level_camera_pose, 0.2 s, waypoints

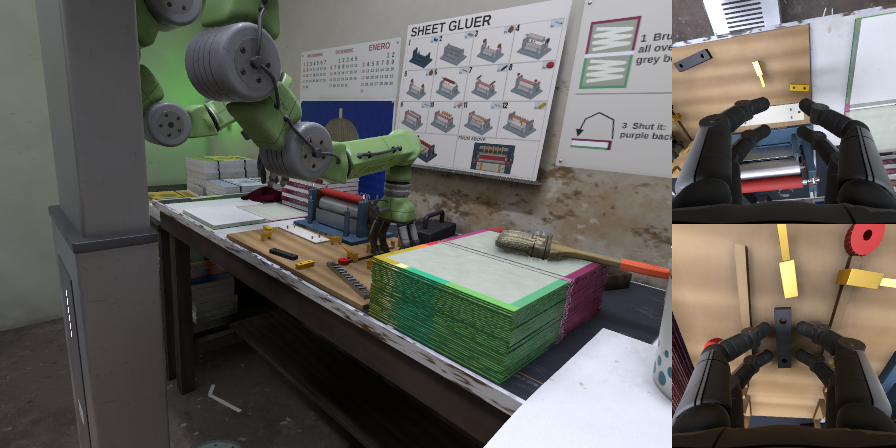R 149 308 925, 1 100 0, -73 1 69, 27, tips 18 -21 147, 18 21 147, -18 21 146, -18 -22 146. L -165 168 1126, 0 100 0, -51 0 86, 32, tips 18 24 147, 18 -24 147, -18 -24 147, -18 24 146. Base. Camera 1185, 1 25 97, 100 -5 0
R537577481501600500427501569027t500500500i500500500m500500500r500500500 L459542531500600500449500586032t500500500i500500500m500500500r500500500 B500500500

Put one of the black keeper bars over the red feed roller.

R537577481501600500427501569021t500505500i500495500m500496500r500504500 L459542532500600500449500586032r500501500
